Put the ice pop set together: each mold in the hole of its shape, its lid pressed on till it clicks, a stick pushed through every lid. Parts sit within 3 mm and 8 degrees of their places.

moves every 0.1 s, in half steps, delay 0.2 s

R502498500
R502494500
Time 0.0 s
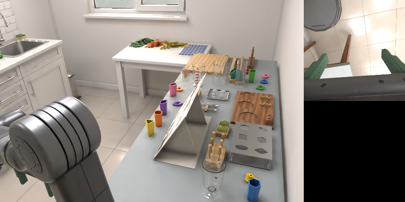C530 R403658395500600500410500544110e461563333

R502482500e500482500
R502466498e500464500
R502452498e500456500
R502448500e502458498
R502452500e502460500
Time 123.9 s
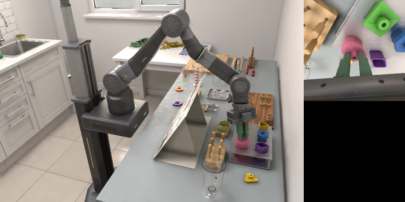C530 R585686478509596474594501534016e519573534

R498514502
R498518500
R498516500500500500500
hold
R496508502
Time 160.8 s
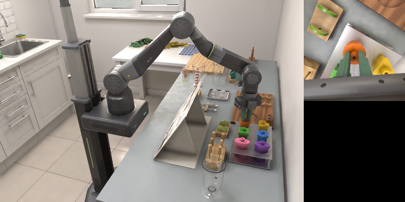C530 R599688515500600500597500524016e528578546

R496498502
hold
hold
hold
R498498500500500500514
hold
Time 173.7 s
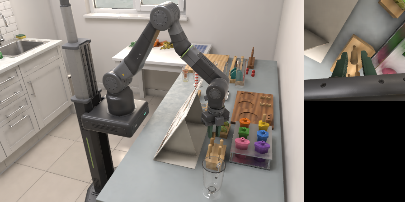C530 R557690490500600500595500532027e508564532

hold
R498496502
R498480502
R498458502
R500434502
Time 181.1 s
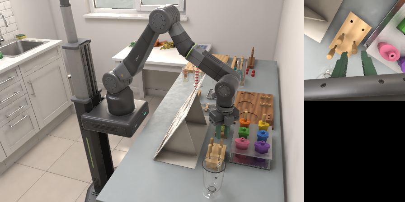C530 R562681476500600500594500533027e509567526

R498532502
R498520502
R498510502
hold
hold
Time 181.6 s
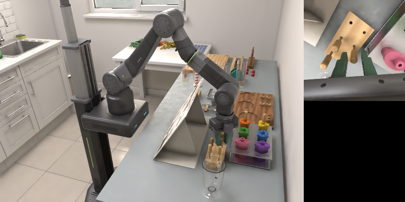C530 R562690476500600500594500533027e511570525

hold
R498498502500500498473
hold
hold
hold
hold
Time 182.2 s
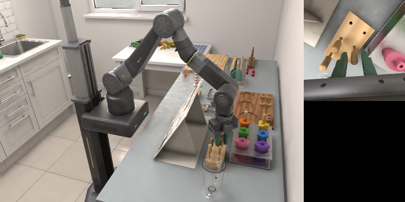C530 R562690476500600500594500533015e511570525

hold
R500486502
R500466502
R498440502
R498418502
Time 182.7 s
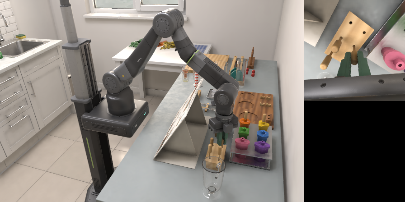C530 R562688476500600500594500533012e511569525

R510406504
R530404510
R554414516
R574428522
R588450526
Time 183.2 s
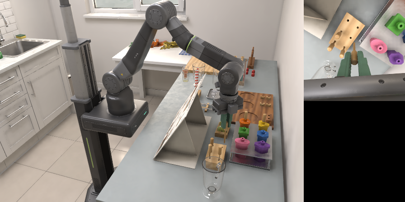C530 R569663478501600500594500533013e505562531

R596472529
R602488531
R602496531
R594500529500500500500
R580502524
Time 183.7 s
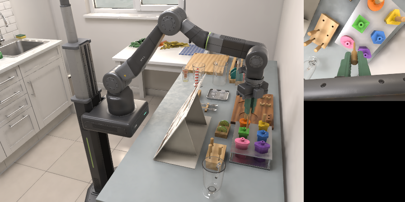C530 R595656486500600500594500533013e519573534

R560508518
R538516512
R520516508
R506508504
hold
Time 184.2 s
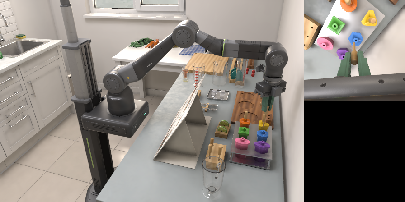C530 R610659490500600500594500533013e530585535

hold
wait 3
R498498498
hold
hold
hold
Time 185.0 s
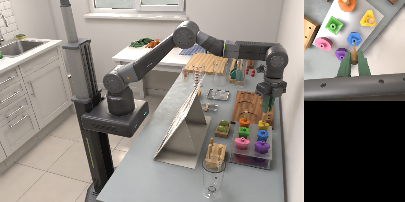C530 R610659490500600500594500533013e530586535

R496508502
R496518502500500498500
R498522502
R498520502
R498524502
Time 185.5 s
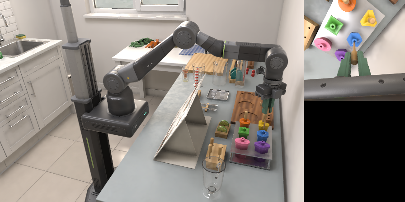C530 R610662490500600500594500533013e530586534

R498530500
R498538500
R498546500
R498548500
R498544500
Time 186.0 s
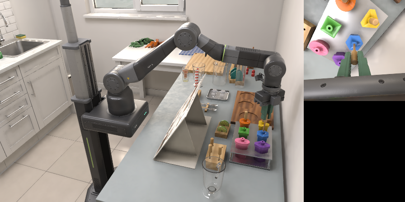C530 R610671490500600500594500533013e532588534

R498534502
R498522502
R498512502
R498506500
R498504500
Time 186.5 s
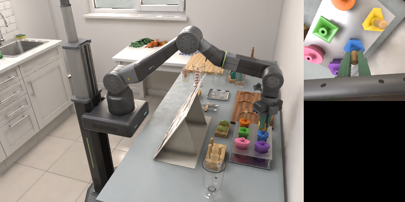C530 R610681490500600500594500533013e533591533

hold
hold
R498498500
hold
hold
hold
R498498502500500500514
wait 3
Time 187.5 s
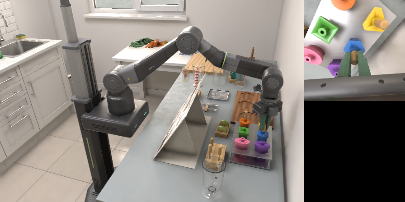C530 R610681490500600500594500533013e533591533

hold
hold
R498492500
R498476500
R490458498
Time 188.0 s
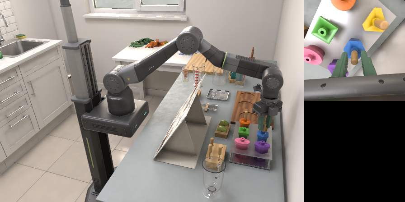C530 R610681490500600500594500533027e533591533

R476444490
R454446480
R428472470
R412496462
R406508457
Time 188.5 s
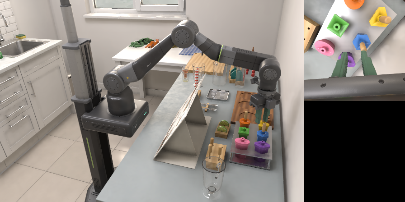C530 R601670486501600500594499533027e526581532

R406512457
R406512457500500502500
R406512459
R410512460
R416512464
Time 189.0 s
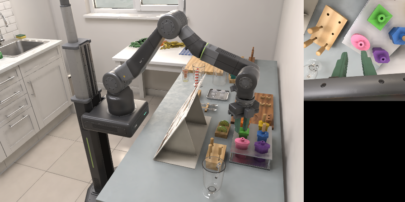C530 R576673474500600500594500533027e513570526

R428514470
R446516478
R464522486
R480520492
R490510498
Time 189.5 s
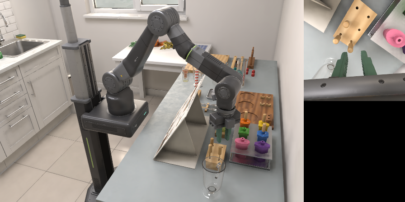C530 R559678466500600500594500533027e506567522

hold
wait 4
R500498502
hold
hold
R500514504
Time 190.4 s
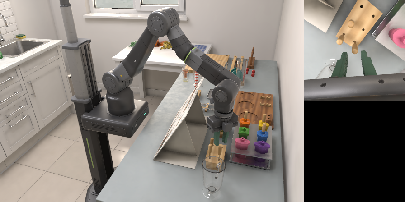C530 R558679465500600500594500533027e506567521

R500528504
R500538502
R500538500
R498532502
R498520502
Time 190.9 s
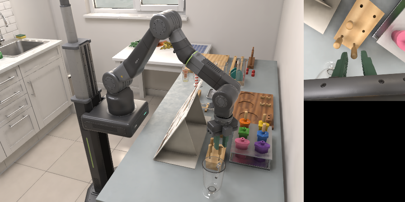C530 R559687466500600500594500533027e509571519

R498508502
hold
hold
R500498502500500500473
hold
hold
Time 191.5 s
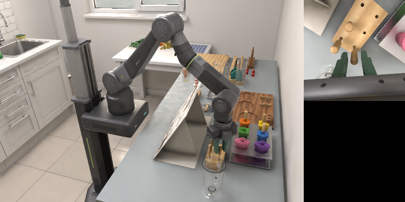C530 R559690466500600500594500533027e510572519

hold
hold
hold
R498494502
R498478502
R498460502
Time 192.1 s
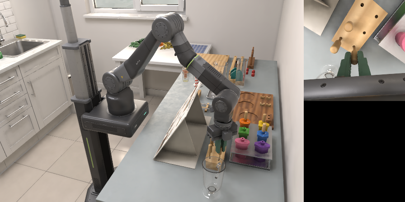C530 R559690466500600500594500533013e510572519

R498436502
R502420502
R518414504
R540416506
R564430510
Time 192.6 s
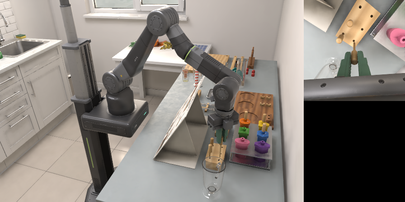C530 R560672466500600500594500533013e505566523

R582446514
R590456514
R592460515
R592472515
R590486514
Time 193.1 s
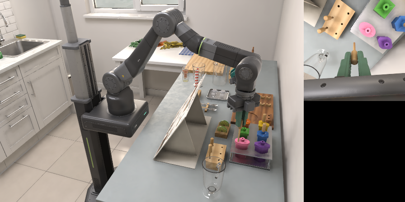C530 R582657469499600500594501533013e514572525

R582498512
R566504510
R544512508
R526516504
R512512502
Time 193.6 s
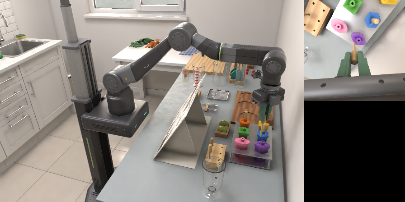C530 R602657472499600500594501533013e527586525

hold
hold
hold
hold
R496510502
R496518502500500498500
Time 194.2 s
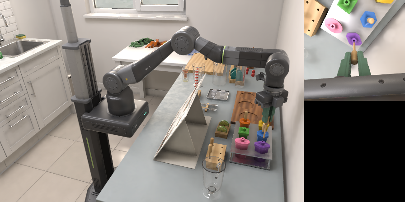C530 R604659472500600500594500533013e528588525

R496520502
R496520500
R498526500
R498532502
R498538502
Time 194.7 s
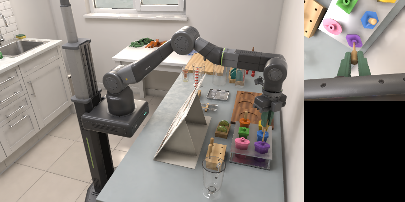C530 R603665472500600500594500533013e528589524

R498544502
R498546500
R498544502
R498534502
R500522502
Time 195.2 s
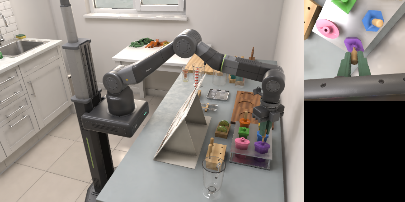C530 R603677472500600500594500533013e530592524

R498514502
R498508502
hold
hold
R498500500500500500514
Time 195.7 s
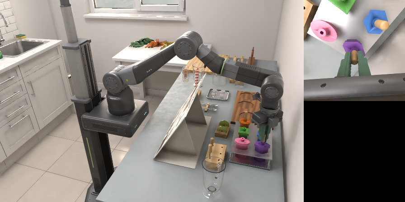C530 R603681472500600500594500533013e531594523

hold
hold
hold
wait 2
R498486502
R498466502
